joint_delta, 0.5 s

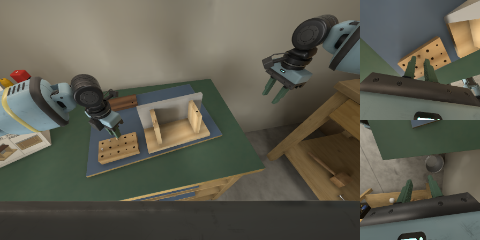R joints 128 50 -110 86 103 -86 105, 541 -340 205, 0 1 -100, 95 32 1, 40. L joints 94 53 -81 110 80 -90 30, 452 258 90, 0 0 -100, -46 -89 0, 21. Torso joints 468. Base. Head 0 50. Camera 150 0 532, 64 0 -77, 0 -100 0

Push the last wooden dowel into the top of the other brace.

R499500500500500500500500 L487508497498491513501500
